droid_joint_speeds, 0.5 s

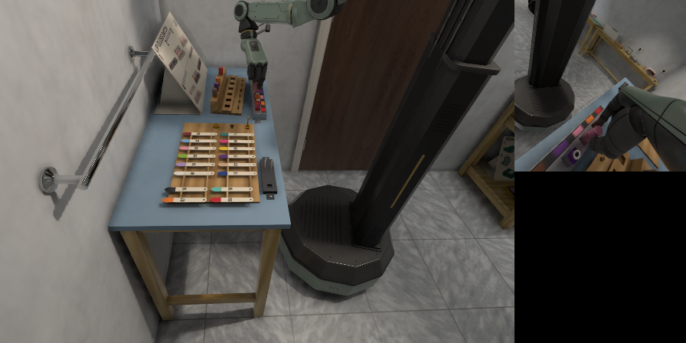R joints 27 29 50 20 -110 -147, 500 -157 861, 1 1 -100, -52 85 0, 12, tips 20 34 149, 21 78 151, 8 52 90, -13 48 80. Torso joints 816. Base. Camera 328 937 1415, 9 -71 -69, -98 -18 6

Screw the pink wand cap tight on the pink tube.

[-0.01, 0.01, -0.03, -0.01, 0.01, -0.01, 0.95, 0.000, 0.010, 0.000, 0.001, -0.011, 0.000, 0.000, 0.000, 0.000, 0.000, 0.000, 0.000, 0.000, 0.000, 0.000, 0.000]
